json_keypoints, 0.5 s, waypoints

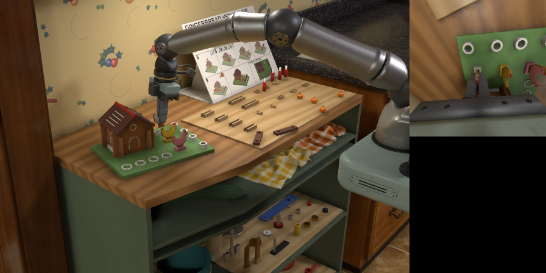R 665 335 65, 4 13 -99, -96 27 0, 4. Base. Camera -483 1436 748, 60 -68 -43, -75 -66 -1
{"arm": {"points": [660.9, 319.6, 184.2, 676.5, 332.2, 65.3, 653.8, 338.6, 65.4]}, "base": [0.0, 0.0, 0.000]}

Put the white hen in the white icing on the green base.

{"arm": {"points": [662.1, 327.3, 180.0, 676.3, 340.9, 61.2, 657.0, 346.3, 61.2]}, "base": [0.0, 0.2, 0.000]}
